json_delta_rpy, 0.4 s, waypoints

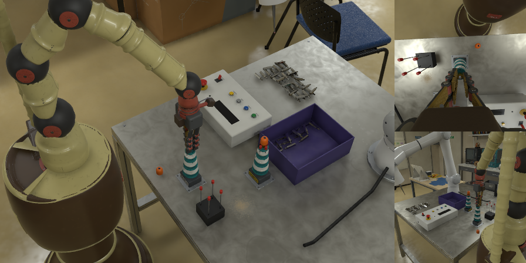R 435 -126 201, 0 0 -100, -17 98 0, 14. Base. Camera 39 -1154 1498, 25 62 -74, 92 -39 -1

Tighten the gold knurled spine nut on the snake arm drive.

{"arm": {"position": {"x": -0.3, "y": -0.1, "z": -0.4}, "rotation": {"roll": 0.0, "pitch": 0.0, "yaw": -14.5}, "grip": 0.19}}
